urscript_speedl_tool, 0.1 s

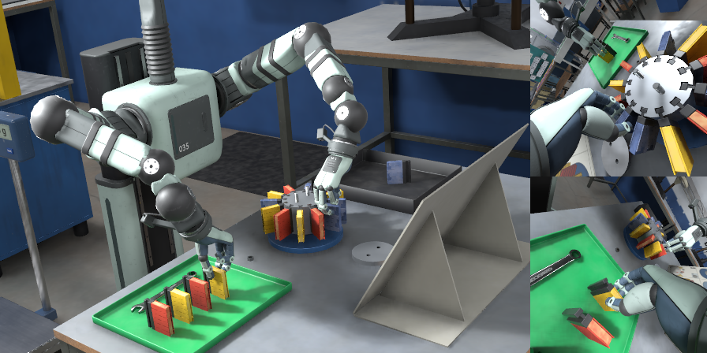R -168 728 1348, -5 100 -8, 64 9 76, 7, tips 13 31 104, 18 52 104, 3 50 103, -8 34 56. L 76 698 1539, 6 99 8, 63 -10 77, 8, tips 13 -28 104, 21 -49 106, 5 -48 105, -8 -35 48. Base. Camera 784, -3 37 93, 100 9 0

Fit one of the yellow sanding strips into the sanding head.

speedl(in_tool([-0.002, -0.005, -0.044, 0.00, 0.00, 0.00]), a=5) # right
rq_move(255) # right
set_thumb([0.000, 0.000, 0.000]) # right
set_index([0.000, 0.000, 0.000]) # right
set_middle([0.000, 0.000, 0.000]) # right
set_ring([0.000, 0.000, 0.000]) # right
speedl(in_tool([-0.001, 0.002, -0.018, 0.00, 0.00, 0.00]), a=5) # left
rq_move(255) # left
set_thumb([0.000, 0.000, 0.000]) # left
set_index([0.000, 0.000, 0.000]) # left
set_middle([0.000, 0.000, 0.000]) # left
set_ring([0.000, 0.000, 0.000]) # left
set_base([0.000, 0.000, 0.00])
